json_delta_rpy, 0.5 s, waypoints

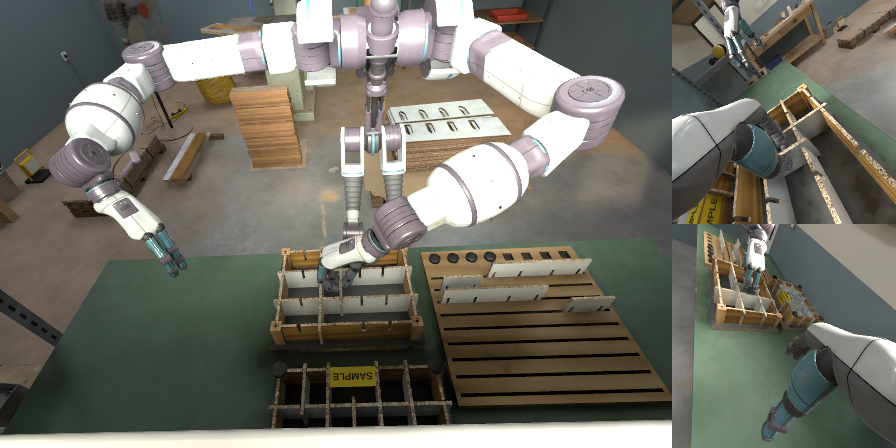R 624 -576 186, 0 0 -100, 66 75 0, 119, tips 21 -14 152, 30 130 154, 6 130 155. L 666 -148 91, 3 -6 -100, 2 100 -6, 1, tips 21 -47 153, 30 -69 154, 6 -69 154. Base. Camera 1139 -123 772, -70 -4 -71, 1 100 -6

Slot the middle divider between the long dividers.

{"right": {"position": {"x": 0.0, "y": 0.4, "z": 0.1}, "thumb": {"thumb_x": -0.1, "thumb_y": 0.1, "thumb_z": 0.0}, "index": {"index_x": 0.0, "index_y": -0.1, "index_z": 0.0}, "middle": {"middle_x": -0.1, "middle_y": 0.0, "middle_z": 0.0}}, "left": {"position": {"x": -0.2, "y": 0.1, "z": -10.1}, "rotation": {"roll": 0.0, "pitch": -0.1, "yaw": 0.0}, "grip": 0.00, "thumb": {"thumb_x": 0.0, "thumb_y": 1.0, "thumb_z": 0.0}, "index": {"index_x": -0.2, "index_y": -1.0, "index_z": -0.1}, "middle": {"middle_x": 0.0, "middle_y": -1.0, "middle_z": 0.0}}, "base": {"forward": -0.1, "left": -0.1, "turn_left": 0.0}}
